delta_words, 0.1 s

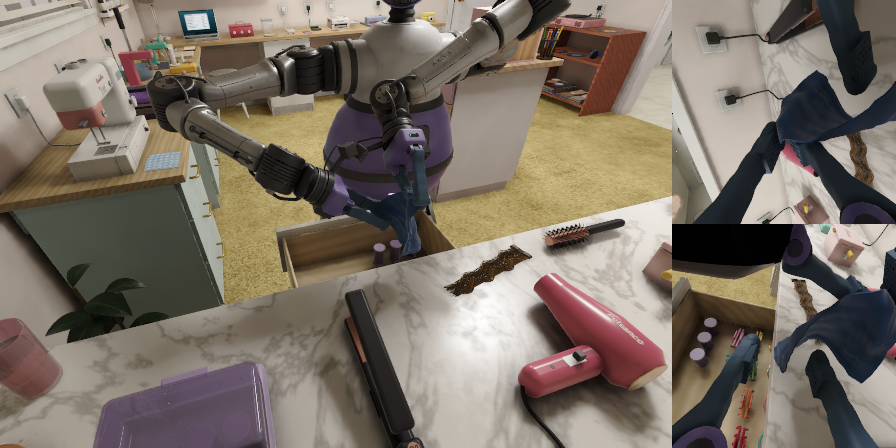R 68 389 533, 82 55 12, 18 -7 -98, 50. L 132 328 484, 17 53 -83, -26 84 48, 2. Camera 694, -2 61 79, 100 3 0

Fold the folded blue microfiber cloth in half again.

R down 1 close 38 L right 0 open 1
